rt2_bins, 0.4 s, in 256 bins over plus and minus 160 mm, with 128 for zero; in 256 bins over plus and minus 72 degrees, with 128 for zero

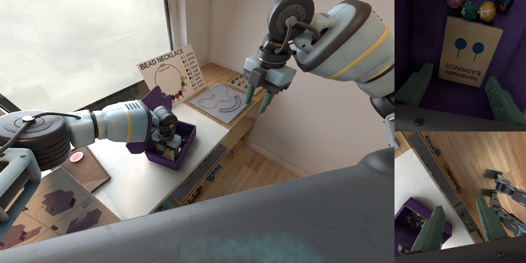R 408 -261 1151, -1 -1 -100, -94 -35 1, 43. L 481 39 862, -7 11 -99, -56 -83 -6, 73. Base. Head -13 49. Camera 114 -17 1420, 64 -14 -76, -22 -98 0

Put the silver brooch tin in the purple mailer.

0 128 128 128 128 128 128 155 118 123 196 128 128 128 86 128 128 128 128 128
